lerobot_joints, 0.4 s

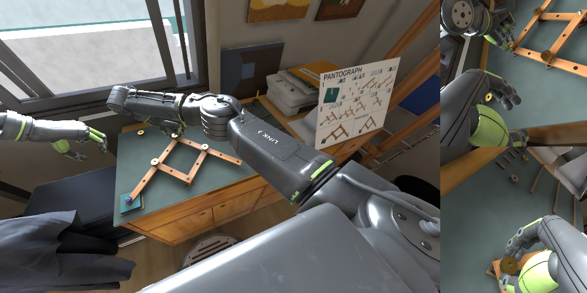R joints 86 -13 -90 41 62 -116 137, 554 -6 61, 0 -1 -100, 5 -100 1, 23, tips 15 25 125, 24 63 125, 6 64 125, -10 43 56, -22 42 51. L joints 93 62 -87 95 115 -65 -41, 488 244 133, 0 0 -100, -34 94 -1, 36, tips 14 -22 124, 23 -73 126, 6 -72 125, -10 -40 66, -21 -39 60. Torso joints 358. Base. Head -21 51. Camera 94 -25 500, 58 -23 -78, -36 -93 0
{"right_j1.pos": 85.6, "right_j2.pos": -12.9, "right_j3.pos": -90.3, "right_j4.pos": 41.3, "right_j5.pos": 61.7, "right_j6.pos": -115.8, "right_j7.pos": 136.5, "right_grip.pos": 24, "right_thumb_x.pos": 14.8, "right_thumb_y.pos": 25.0, "right_thumb_z.pos": 124.6, "right_index_x.pos": 24.3, "right_index_y.pos": 62.5, "right_index_z.pos": 125.4, "right_middle_x.pos": 6.2, "right_middle_y.pos": 64.1, "right_middle_z.pos": 125.2, "right_ring_x.pos": -9.6, "right_ring_y.pos": 42.7, "right_ring_z.pos": 55.8, "right_little_x.pos": -21.9, "right_little_y.pos": 41.9, "right_little_z.pos": 50.8, "left_j1.pos": 92.5, "left_j2.pos": 61.7, "left_j3.pos": -87.2, "left_j4.pos": 94.7, "left_j5.pos": 114.9, "left_j6.pos": -65.4, "left_j7.pos": -41.0, "left_grip.pos": 37, "left_thumb_x.pos": 14.4, "left_thumb_y.pos": -21.9, "left_thumb_z.pos": 124.1, "left_index_x.pos": 23.4, "left_index_y.pos": -72.7, "left_index_z.pos": 125.6, "left_middle_x.pos": 6.0, "left_middle_y.pos": -72.4, "left_middle_z.pos": 125.1, "left_ring_x.pos": -9.9, "left_ring_y.pos": -39.9, "left_ring_z.pos": 66.3, "left_little_x.pos": -20.9, "left_little_y.pos": -38.8, "left_little_z.pos": 60.0, "t1.pos": 357.6, "forward.pos": 0.0, "left.pos": 0.0, "turn_left.pos": 0.0, "pan.pos": -21.3, "tilt.pos": 51.0}

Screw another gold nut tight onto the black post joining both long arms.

{"right_j1.pos": 88.3, "right_j2.pos": 0.4, "right_j3.pos": -95.5, "right_j4.pos": 70.2, "right_j5.pos": 58.5, "right_j6.pos": -103.8, "right_j7.pos": 120.1, "right_grip.pos": 34, "right_thumb_x.pos": 14.7, "right_thumb_y.pos": 22.7, "right_thumb_z.pos": 124.6, "right_index_x.pos": 23.3, "right_index_y.pos": 70.2, "right_index_z.pos": 125.4, "right_middle_x.pos": 6.2, "right_middle_y.pos": 71.2, "right_middle_z.pos": 125.2, "right_ring_x.pos": -9.6, "right_ring_y.pos": 41.0, "right_ring_z.pos": 62.8, "right_little_x.pos": -21.5, "right_little_y.pos": 39.9, "right_little_z.pos": 57.0, "left_j1.pos": 92.3, "left_j2.pos": 61.7, "left_j3.pos": -87.3, "left_j4.pos": 94.8, "left_j5.pos": 114.8, "left_j6.pos": -65.1, "left_j7.pos": -41.1, "left_grip.pos": 37, "left_thumb_x.pos": 14.6, "left_thumb_y.pos": -21.8, "left_thumb_z.pos": 124.1, "left_index_x.pos": 23.3, "left_index_y.pos": -72.7, "left_index_z.pos": 125.5, "left_middle_x.pos": 6.0, "left_middle_y.pos": -72.4, "left_middle_z.pos": 125.0, "left_ring_x.pos": -9.9, "left_ring_y.pos": -40.0, "left_ring_z.pos": 66.3, "left_little_x.pos": -20.6, "left_little_y.pos": -38.8, "left_little_z.pos": 60.1, "t1.pos": 360.2, "forward.pos": 0.0, "left.pos": 0.0, "turn_left.pos": 0.0, "pan.pos": -21.2, "tilt.pos": 51.0}
